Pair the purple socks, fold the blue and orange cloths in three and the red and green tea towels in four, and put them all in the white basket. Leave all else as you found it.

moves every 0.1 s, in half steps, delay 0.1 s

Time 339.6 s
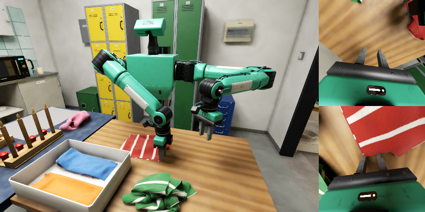C522 R502623397500600500535500594032e436516437 L549591391500600499452500588034e629535440

hold
hold
R499500502
R499504502
R499508502
R501510503
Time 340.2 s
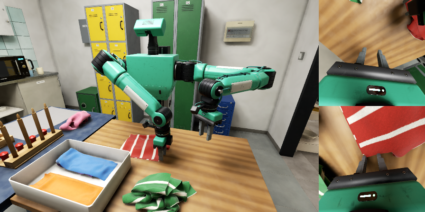C522 R502623397500600500535500594032e436516437 L549591391500600499452500588034e629535440

R502508501
R500506500
R499504502
hold
hold
R499504502500500500490
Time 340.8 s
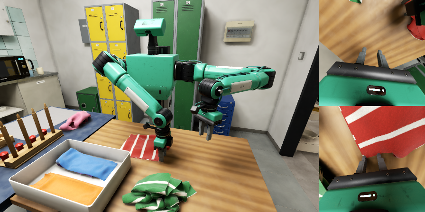C522 R502625397500600500535500594032e437517437 L549591391500600499452500588034e629535440

hold
R499504504
hold
hold
hold
R499504504501500498490
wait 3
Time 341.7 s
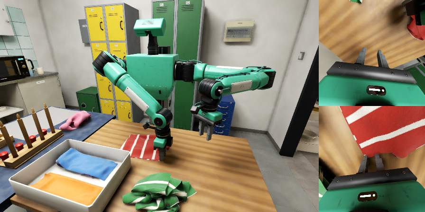C522 R502625396500600500535500594022e437517437 L549591391500600499452500588034e629535440

hold
hold
hold
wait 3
R499504504500500500494
R499504504500500500494
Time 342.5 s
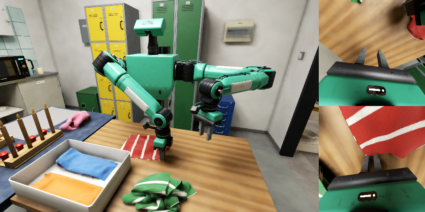C522 R502625396500600500535500594013e437517437 L549591391500600499452500588034e629535440

R499504504500500500494
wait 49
R498498503
R496492502
R495484504
R495476504
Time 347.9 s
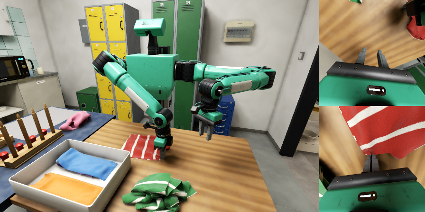C522 R502624396500600500535500594003e436516437 L549591391500600500452500588034e629535440

R495474504
R498476503
R498480503
R498486503
R496492502
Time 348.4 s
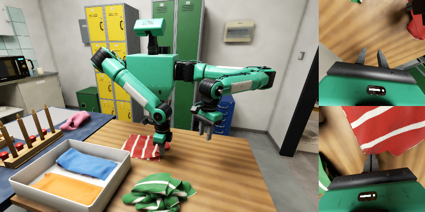C522 R502618397500600500535500594003e435512438 L549591391500600499452500588034e629535440

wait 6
R498498503
hold
hold
hold
R496488502498494499500
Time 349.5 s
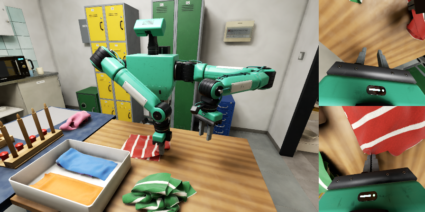C522 R501618397500600500535500594003e435512438 L549591391500600499452500588034e629535440

R492478504498486499500
R488466506500478500500
R485458507500472500500 L496498502
R484452506500468500500
R480454508500466500500 L496498502
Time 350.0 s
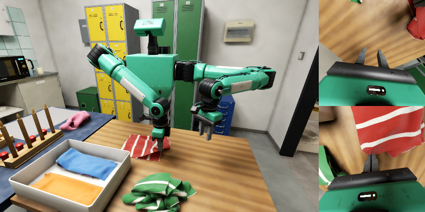C522 R499612397500600500521500598003e431508439 L549591391500600499452500588034e629535440

R480458508500464500500 L496500502
R480464508500462500500 L496500502
R480466508500462500500 L496500502
R480468508500464500500 L493500503
R480470508500464500500 L493500503
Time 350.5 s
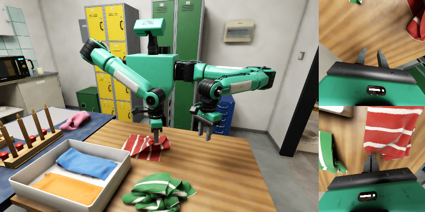C522 R494601399500600500487500599003e423504440 L548592391500600499452500588034e628535439

R480474508500464500500 L493500503
R478476507500464500500 L493502503
R478476507500462500500 L493502503
R478478507500464500500 L492502504
R480478508500464500500 L491502503
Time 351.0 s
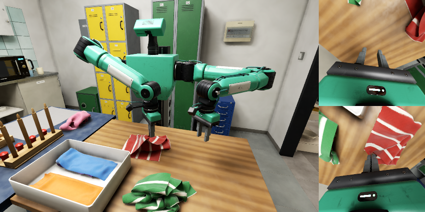C522 R489595400500600500455500589002e415501442 L546592391500600500452500588034e627536438

R478480507498464499500 L491502503
R477482509498462499500 L489502502
R477482509499462502500 L489502502
R477482509499464502500 L487502501
R475484507499464502500 L486504503
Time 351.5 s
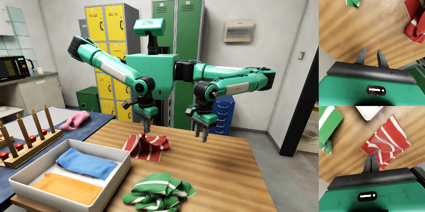C522 R484590402500600500427500569002e408501443 L544594391500600500452500588034e626536436

R475484507499464502500 L485504504
R475484507496464502500e480494508 L483506503
R477484509496464502500e480494508 L481506504
R474484509499464502500e477496509 L478506504
R474486509499462502500 L478508504
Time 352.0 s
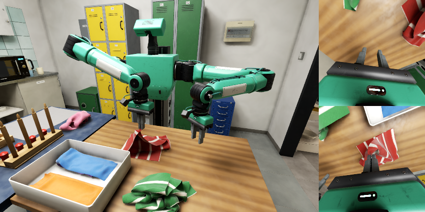C522 R478586403498600497409500541002e401499446 L540596391500600499452500588034e623536434

R475488507499462502500 L479508502
R474488509498464503500 L478508504
R474488509496464502500 L476508503
R474488509497464501500 L475508505
R474490509499464502500 L475508505
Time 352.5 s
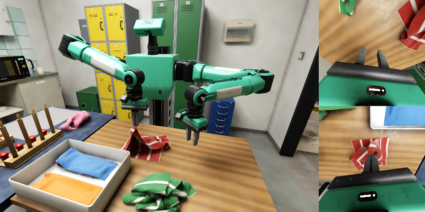C522 R471583405498600495400498504002e393499449 L534599392500600500452500588034e619538429

R474492509499464502500 L475510505
R474492509499462502500 L473510503
R473494508498464503500 L473510503
R473494511498464503500 L473510503
R473494511498464503500 L473510503
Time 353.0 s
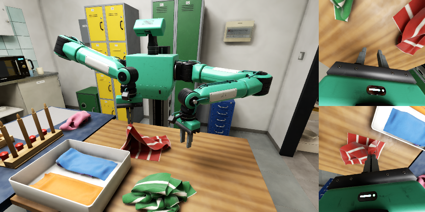C522 R464581406498600493404496474002e387499451 L528601392500600500452500588034e615539425

R472494510499464504500 L472510505e473498479
R472494510499464504500 L469512506e473502479
R474494509498464503500 L468512505e475508480
R473494511498462503500 L467512506e469510478
R472494510498462506500 L467512506e470508480
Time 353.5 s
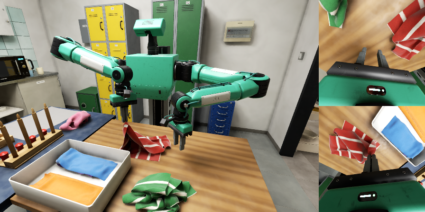C522 R457580409497600491420492441002e379500456 L519605393500600500452500588034e608540419

R472496510498464506500 L467514506e470508480
R472496510499464504500e477502516 L465516505
R472496510499464504500 L464514507
R472496510498464503500 L463514508
R472498512498464503500 L464516507
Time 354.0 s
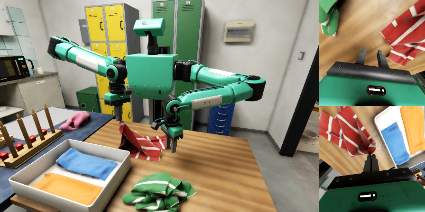C522 R450579410496599489442489419002e374500459 L511609394500600500452500588034e601542415

R474496509499468504500 L465514505
R478498507499474504500 L471512507
R485498507499482502500 L479508505
R491498506499488502500 L486504503
R495498504500492500500 L492500502
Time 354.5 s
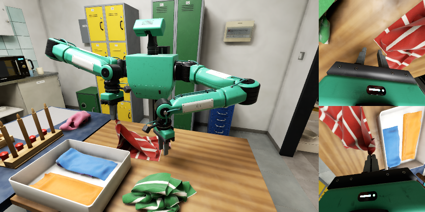C522 R444579412496599487466486407002e368502463 L503613395500600500452500588034e594544411

hold
R499498502500500500500
L501498503
hold
hold
R491500506498500499500
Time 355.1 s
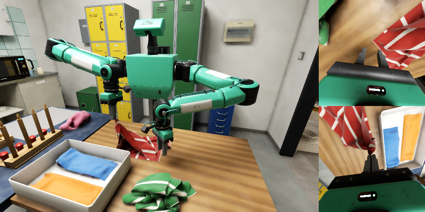C522 R444579412496599487469486406002e367502463 L502613395500600500452500588034e593544411

R480504511499500497500
R467506516499500494500
R457508517497498493500e459512535
R450508519497498493500
R446508521498500492500
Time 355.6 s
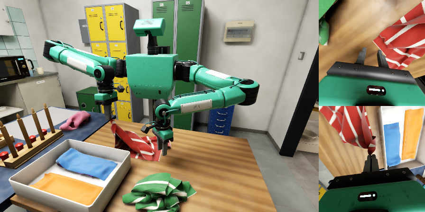C522 R435581415501599485469486406002e358504471 L502613395500600500452500588034e593544411

R445510523497500491500
R445512523496498492500
R452510520497498493500
R461508517499500494500
R472506512
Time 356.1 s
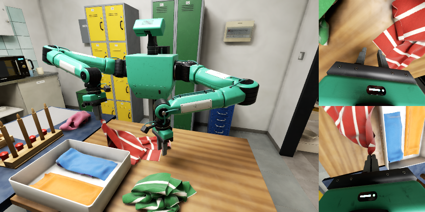C522 R423584420508598483469486406002e347510483 L502613395500600500452500588034e593544411

R480502508499500497500
R489500505
hold
hold
hold
hold
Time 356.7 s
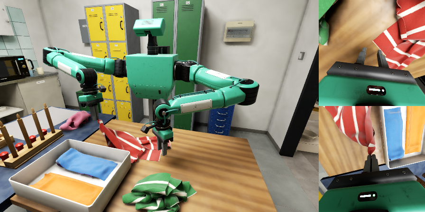C522 R419585421510598483469487406002e343512488 L502613395500600500452500588034e593544411

R501498503
R502498501
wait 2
R501498503
hold
L499500502
L496504502
L491508503500496500500
L483514503500494500500
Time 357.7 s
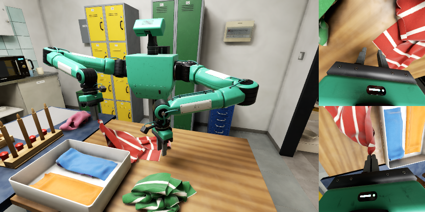C522 R419584421510598483469487406002e343512488 L501614395500600500451500587034e593545410

L479520502500492500500
L482528502500490500500
L486534503500488500500
L492532502500492500500
L497526501500496500500
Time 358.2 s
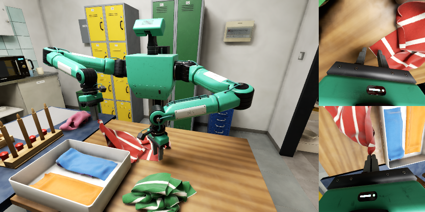C522 R419585421510598483469487406002e343512488 L497621395500600500444500583034e588549409

L502520501
L501514503
hold
L501502503
hold
hold
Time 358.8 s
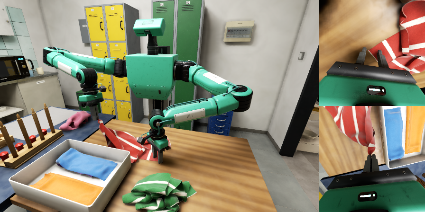C522 R419584421510598483469487406002e343512488 L497625395500600500443500582034e587551409

L504502498500500500489
L506502495
hold
L504502498
L503502499
hold
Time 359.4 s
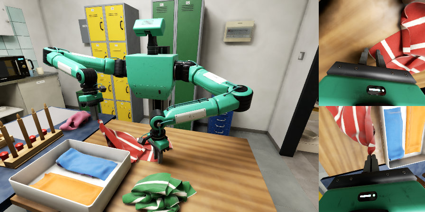C522 R419585421510598483469487406002e343512488 L497625394500600500443500582024e588551409

hold
hold
L505502496500500500490
L507502493
L506502495498500499497
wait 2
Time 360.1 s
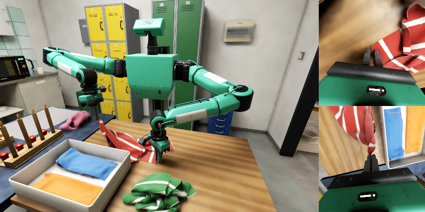C522 R419584421510598483469487406002e343512488 L498625393500600500443500582011e588551409

hold
R502498501
Re505492496
hold
hold
hold
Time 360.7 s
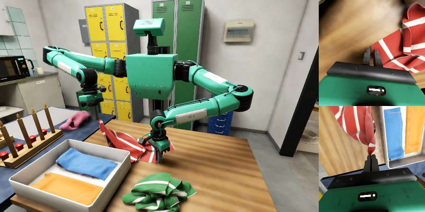C522 R419584421509598483469487406002e344511488 L498625393500600500443500582011e588551409

L504502498500500500495
L506502495500500500495
hold
L506502499
hold
hold
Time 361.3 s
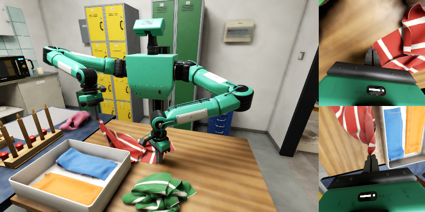C522 R419584421510598483469487406002e344511488 L499625392500600500444500583003e589551409

L502502501
Le497496498
hold
hold
hold
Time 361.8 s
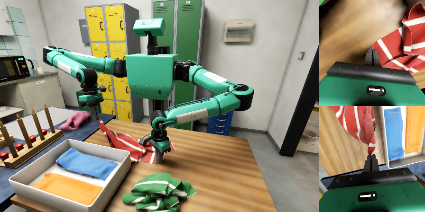C522 R419584421510598483469487406002e344511488 L499625392500600500443500582003e588550409

R501494503 L504490501499504502500
R502490504 L506476502498508503500
R504484505 L508458503498514506500
R505478506497500501500 L511444505497518508500
R505474506 L514434505496522509500
R507470505497500501500 L515430506495524511500
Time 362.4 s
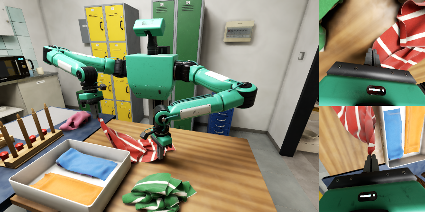C522 R420582422510598482469486406002e343510489 L500618392496600499451499587003e593547411

R509468501499500502500 L518428502495524511500e536466518
R512466501498498503500 L520428502493524510500
R512462501 L522428503493522510500
R512460501496500502500 L524430504493522510500
R513460499496500502500 L525430503493522510500
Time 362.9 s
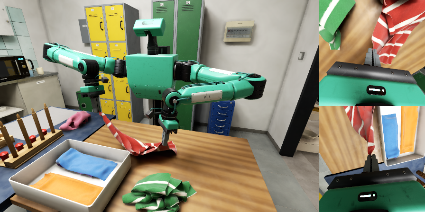C522 R422572422508598480469484406002e345505489 L506597393484599495473501596003e606538418

R514458500498500503500 L525430503493522510500
R516456499498500503500e516472491 L526430501493520510500
R517456497496498502500e517472492 L528432502493520510500
R517456497496498502500 L528432502493522510500
R516456499498500503500 L529432503493522510500
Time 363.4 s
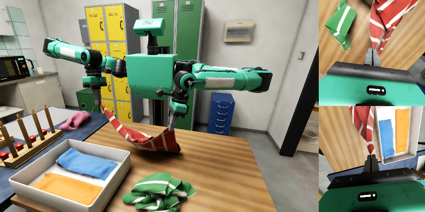C522 R426562421506597478470480407002e348500488 L512581393475597492490505599003e615534425

R517456497498500503500 L529430500493520510500
R518458498496500502500 L530432499493518510500e528486529
R519458496495500504500 L530432499492518509500e528486529
R518458495 L531432497489516509500e526486530
R519458494496498502500 L531432494489516509500
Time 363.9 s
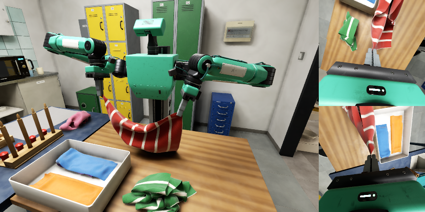C522 R431551419503597475471477407002e352493486 L520563392465593491508512599003e623531433

R518458491495498504500 L530432492490516510500
R520460489495500504500 L531434490492516509500
R521460488496500502500 L532434488490514508500
R522460489496500502500 L532436488489514509500
R521460488496500502500 L532436488489514509500
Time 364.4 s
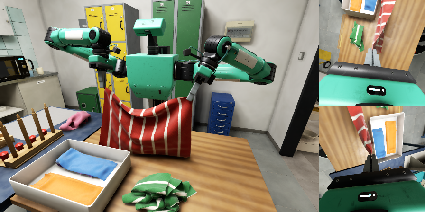C522 R436541416501596472472473408002e358487483 L529546389456589488520523595003e628529440

R520466489496500502500e527476489 L530444489492512509500
R516472491498500503500 L522452489493510507500
R511478495498500503500 L516464491495508504500
R505484496 L511474495496506502500
R503492499 L504486501
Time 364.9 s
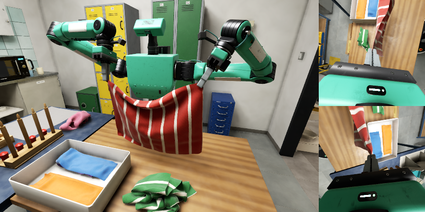C522 R441532413498595469473470409002e364482481 L536532386448584487528531591003e630528443

L501494503
hold
hold
hold
hold
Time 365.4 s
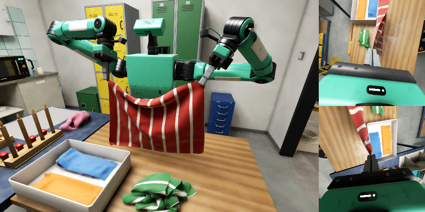C522 R442532413498595469473470409002e365481480 L537531385448584487529532590003e631528443

R496498502 L498498503
R495498504
L496498502
hold
hold
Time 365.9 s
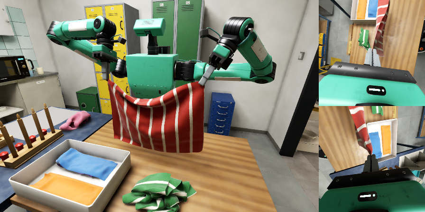C522 R441532413498595469473470409002e364481481 L537531385448584487529532590003e631528443

hold
hold
hold
hold
hold
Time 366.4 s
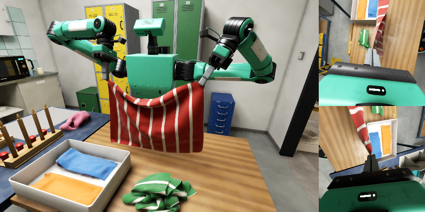C522 R441531413498595469473470409002e364481481 L537531385448584487529532590003e630528443

hold
hold
hold
hold
hold
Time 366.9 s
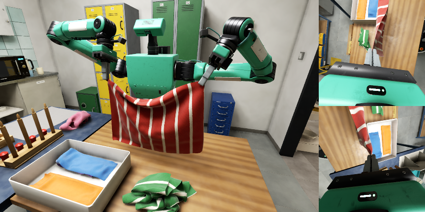C522 R441531413498595469473470409002e364481481 L537531385448584487529532590003e630528443

hold
hold
hold
hold
hold
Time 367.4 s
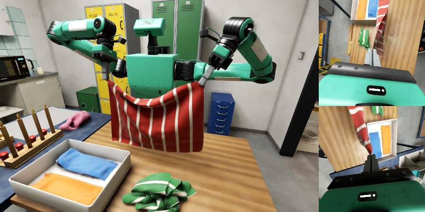C522 R441532413498595469473470409002e364481481 L537531385448584487529532590003e630528443

hold
hold
hold
hold
hold
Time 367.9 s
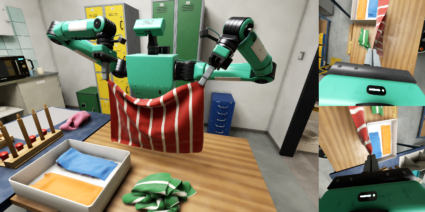C522 R441532413498595469473470409002e364481481 L537531385448584487529532590003e630528443

hold
hold
hold
hold
hold
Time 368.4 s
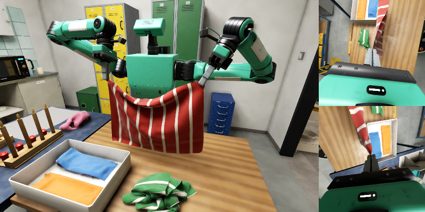C522 R441532413498595469473470409002e364481481 L537531385448584487529532590003e630528443

hold
hold
hold
R499500502 L504498501
R498500499 L507500497
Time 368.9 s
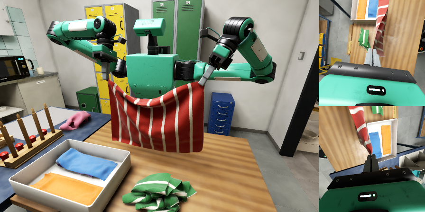C522 R441532413498595469473470409002e364481481 L537531385448584487529532590003e630528443

R498502496 L513500492
R496502495 L517502490
R495504494 L521502488
R495504494 L522502486
R496504495 L521500488
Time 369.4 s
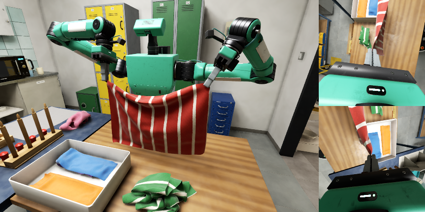C522 R441533411498595469473470409002e365482480 L541532382447584487529532590003e631529444

R497504498 L516500491
R497502498 L512500494
L507498497
L503498499
hold
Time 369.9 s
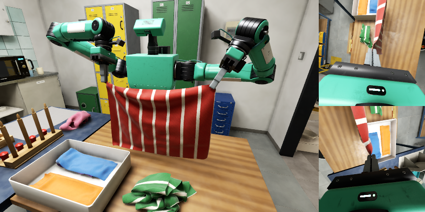C522 R440533409498595469473470409002e365483479 L545532379447584487529532590003e632530445

hold
hold
hold
hold
hold
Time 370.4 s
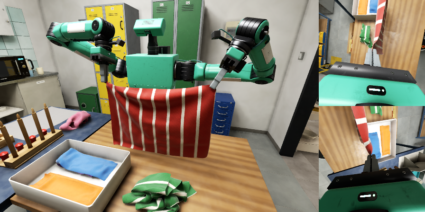C522 R440533409498595469473470409002e365483479 L545532379448584487529532590003e632530445

hold
hold
hold
hold
hold
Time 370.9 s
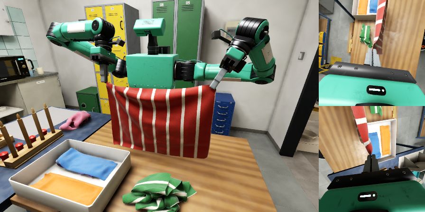C522 R440533409498595469473470409002e365483479 L545532379448584487529532590003e632530445

hold
hold
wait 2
R498500503
R497506501 L497504501
R497514498 L497514498
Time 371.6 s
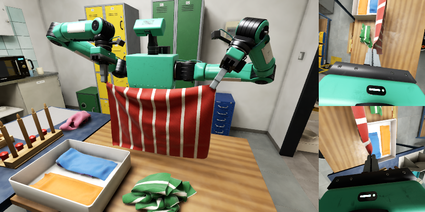C522 R440534409498595469473469409002e364483479 L545533379447584487529532590003e632530445

R498524499 L498526499
R499530504 L499532504
R504532519503500499500 L504534519503500499500
R506530533504500498500 L508532535
R509526543 L511524544503500499500
